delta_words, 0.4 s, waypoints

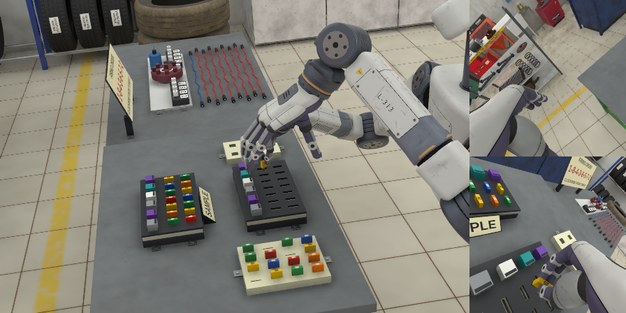R 9 960 1680, -2 100 1, -62 -2 78, 4, tips 15 38 124, 23 57 126, 6 57 125, -10 42 56, -22 42 51. L 37 557 985, 0 100 0, 100 0 3, 96, tips 15 12 123, 21 -106 124, 4 -106 125, -13 -107 122, -28 -104 102. Base. Camera 1922, -4 49 87, 100 8 0

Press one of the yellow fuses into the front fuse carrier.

R left 9 down 6 away 57 cw 26 close 4t502515495i499491497m500493496r500500500l501499501 L right 0 B500500500
